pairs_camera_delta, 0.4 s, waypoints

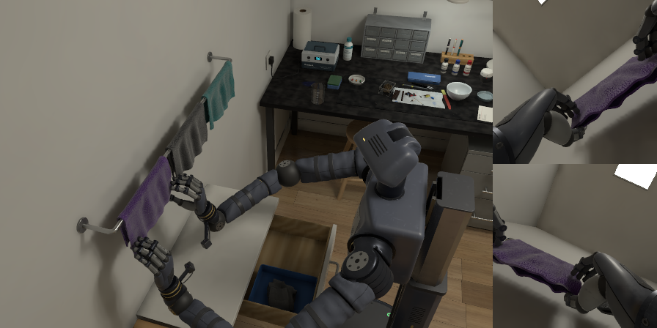R -223 80 1305, -87 -34 -36, 49 -51 -71, 37, tips 15 21 124, 21 73 125, 4 73 125, -13 73 122, -27 75 110. L -287 217 1173, -80 -58 -14, -51 54 67, 26, tips 15 -26 124, 21 -68 126, 4 -68 125, -12 -68 122, -28 -70 109. Base. Camera 1458, -6 -73 -68

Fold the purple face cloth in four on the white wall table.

R: position x=-1 y=-3 z=-2 grip=+1 thumb thumb_x=+0 thumb_y=+0 thumb_z=+0 index index_x=+0 index_y=+0 index_z=+0 middle middle_x=+0 middle_y=-1 middle_z=+0 little little_x=+0 little_y=-1 little_z=+0 | L: position x=+0 y=+0 z=+0 grip=+1 thumb thumb_x=+0 thumb_y=+1 thumb_z=+0 index index_x=+0 index_y=+0 index_z=+0 middle middle_x=+1 middle_y=+0 middle_z=+0 ring ring_x=+0 ring_y=+0 ring_z=+0 little little_x=+0 little_y=+0 little_z=+0 | base forward=+0 left=+0 turn_left=+0.0
